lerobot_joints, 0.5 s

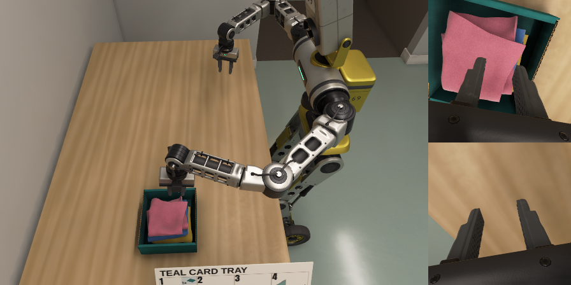R joints 69 81 -77 121 84 -85 -29, 345 -346 132, -1 0 -100, 93 -36 -1, 40. L joints 80 43 -75 66 78 -88 -70, 576 319 161, 11 -1 -99, -99 3 -11, 33. Torso joints 434. Base. Camera 484 865 1128, -4 -61 -79, -100 7 0
{"right_j1.pos": 68.8, "right_j2.pos": 81.2, "right_j3.pos": -76.8, "right_j4.pos": 120.8, "right_j5.pos": 83.5, "right_j6.pos": -85.2, "right_j7.pos": -29.2, "right_grip.pos": 36, "left_j1.pos": 79.5, "left_j2.pos": 42.7, "left_j3.pos": -74.9, "left_j4.pos": 66.2, "left_j5.pos": 77.8, "left_j6.pos": -88.0, "left_j7.pos": -69.8, "left_grip.pos": 30, "t1.pos": 434.2, "forward.pos": 0.0, "left.pos": 0.0, "turn_left.pos": 0.0}

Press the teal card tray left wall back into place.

{"right_j1.pos": 68.7, "right_j2.pos": 81.1, "right_j3.pos": -76.8, "right_j4.pos": 120.7, "right_j5.pos": 83.5, "right_j6.pos": -85.1, "right_j7.pos": -29.2, "right_grip.pos": 36, "left_j1.pos": 82.0, "left_j2.pos": 43.8, "left_j3.pos": -73.5, "left_j4.pos": 59.5, "left_j5.pos": 77.6, "left_j6.pos": -89.2, "left_j7.pos": -77.5, "left_grip.pos": 30, "t1.pos": 434.2, "forward.pos": 0.0, "left.pos": 0.0, "turn_left.pos": 0.0}
